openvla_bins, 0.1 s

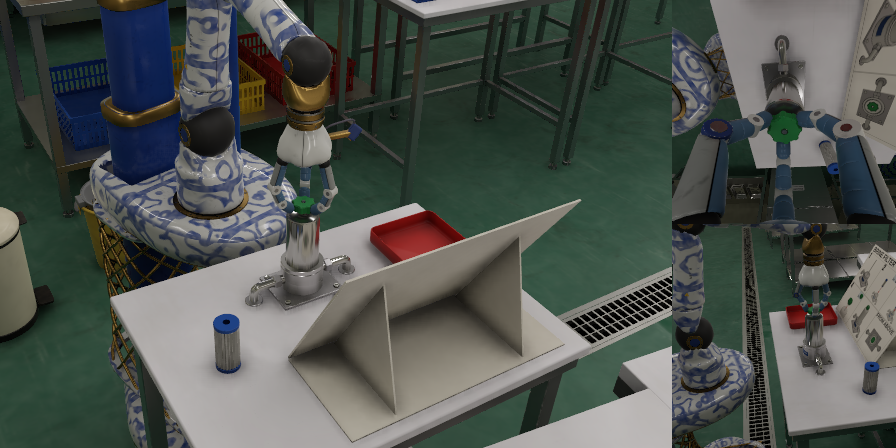R -55 -36 1310, -5 82 57, -4 57 -82, 31, tips 0 -24 146, 21 12 146, -21 11 146. Camera 887, 4 -83 -56

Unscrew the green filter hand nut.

128 128 128 130 90 101 30 128 128 128 128 128 128 128 128 128
